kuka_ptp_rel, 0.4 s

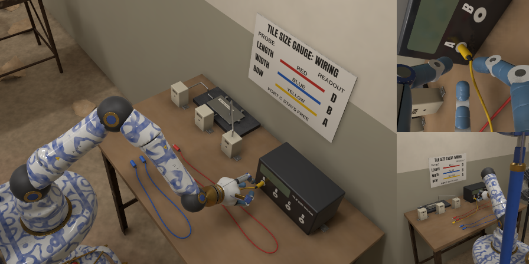R joints 16 48 -35 102 -58 -57 -129, 627 -322 80, 88 -2 -48, -48 3 -88, 28, tips 0 -22 147, 19 11 146, -19 11 146. Torso joints 498. Base. Camera 25 -820 1166, 42 53 -73, 80 -61 1

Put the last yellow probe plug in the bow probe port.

PTP_REL {A1 -1.13, A2 -2.40, A3 -1.49, A4 -0.05, A5 -5.81, A6 2.78, A7 4.86}
